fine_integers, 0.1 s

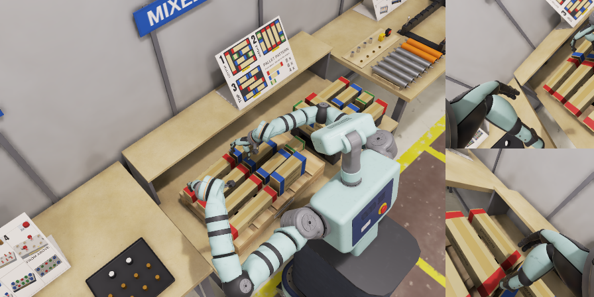R 553 80 280, -3 18 -98, 96 29 2, 66, tips 13 0 105, 18 79 106, 3 78 106. L 396 400 495, 0 0 -100, -100 0 0, 81, tips 13 10 103, 18 -89 104, 3 -90 105. Base. Camera -234 722 1674, 50 -35 -80, -67 -74 -9
55340,8031,28041,-17855,-24130,-1859,6553,1306,17,10474,1778,7852,10568,343,7809,10553,39639,39983,49501,-22225,22195,42,8060,1270,1033,10331,1783,-8905,10425,340,-8955,10524,0,0,0

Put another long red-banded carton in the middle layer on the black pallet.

55190,12649,25365,-19271,-22956,-2034,6568,1294,40,10476,1775,7855,10566,340,7794,10551,39648,39982,49500,-22221,22198,41,8060,1268,1032,10331,1784,-8905,10425,340,-8955,10524,0,-2,0
